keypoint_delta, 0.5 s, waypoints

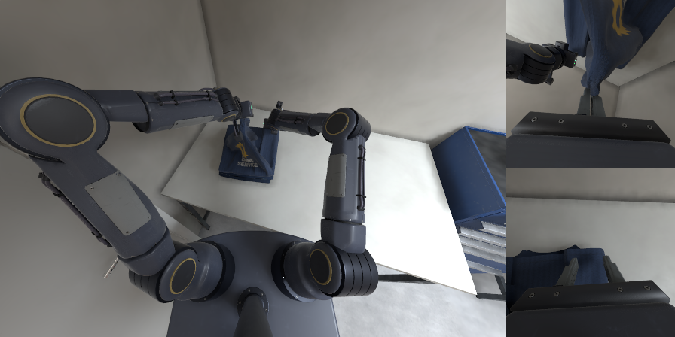R 116 661 687, 8 79 61, 99 0 -13, 49. L -41 449 540, 18 71 68, -97 24 2, 3. Base. Head 0 57. Camera 1588, 0 84 54, 100 0 0

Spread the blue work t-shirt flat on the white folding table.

R492531511500499500500499500 L500500500504499500496501500 B500500500
